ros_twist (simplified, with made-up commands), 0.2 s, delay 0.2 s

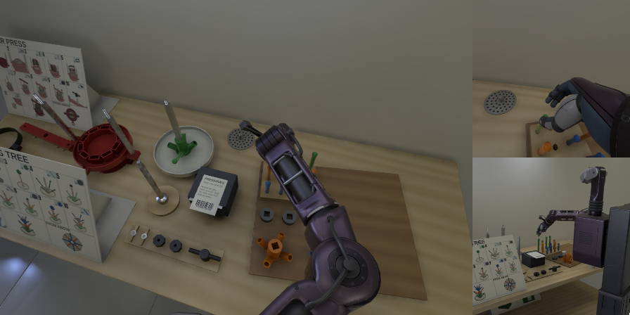R 640 -333 162, 26 28 -92, 75 -66 2, 26, tips 13 20 104, 20 58 105, 5 59 105, -8 34 55, -18 33 50. Base. Camera 189 -282 747, 56 6 -83, 4 -100 -5

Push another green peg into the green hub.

twist: {linear: {x: 0.000, y: -0.002, z: -0.001}, angular: {x: 0.00, y: 0.00, z: 0.00}}
gripper: {position: 0.026}
thumb: {thumb_x: 0.000, thumb_y: 0.000, thumb_z: 0.000}
index: {index_x: 0.000, index_y: 0.000, index_z: 0.000}
middle: {middle_x: 0.000, middle_y: 0.000, middle_z: 0.000}
ring: {ring_x: 0.000, ring_y: 0.000, ring_z: 0.000}
little: {little_x: 0.000, little_y: 0.000, little_z: 0.000}
cmd_vel: {linear: {x: 0.000, y: 0.000}, angular: {z: 0.00}}
